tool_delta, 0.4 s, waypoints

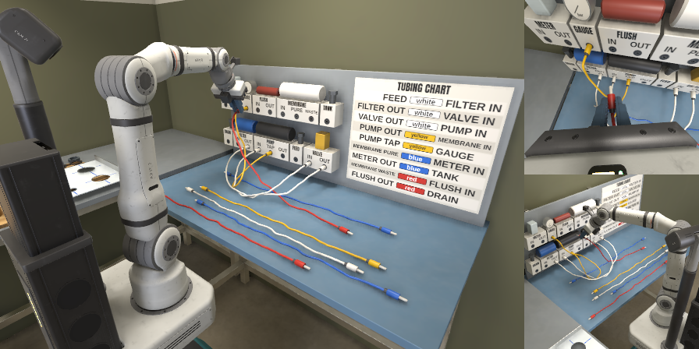R -93 243 1157, 24 80 55, 91 1 -40, 13. Camera 531, -1 40 92, 100 2 0

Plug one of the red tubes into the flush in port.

R557495564483501523487
